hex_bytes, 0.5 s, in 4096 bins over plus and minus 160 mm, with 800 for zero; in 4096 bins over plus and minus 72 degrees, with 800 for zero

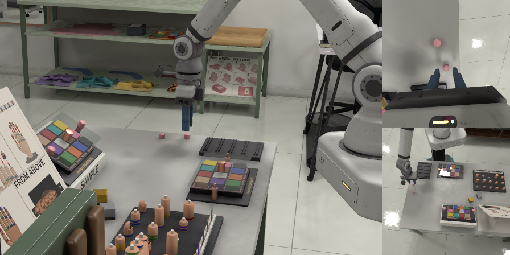R 4 575 1721, 0 100 -1, 20 1 98, 32. Camera 606, 1 32 95, 100 -3 0

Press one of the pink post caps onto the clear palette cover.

7F5806906800800800B65
